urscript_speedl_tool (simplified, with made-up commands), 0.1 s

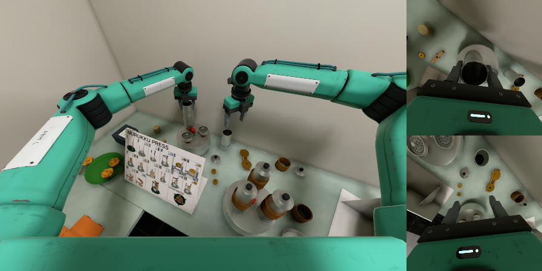R 137 396 452, 0 100 -1, 90 0 44, 71. L -88 449 632, -1 99 17, 100 1 -1, 56. Base. Head 0 47. Camera 719, 0 73 68, 100 0 0

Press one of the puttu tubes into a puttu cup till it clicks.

right: speedl(in_tool([0.000, 0.000, 0.000, 0.00, 0.00, 0.00]), a=5)
right: rq_move(90)
left: speedl(in_tool([-0.001, 0.003, 0.010, 0.00, 0.00, 0.00]), a=5)
left: rq_move(150)
set_base([0.000, 0.000, 0.00])
set_head([0.00, 0.00])
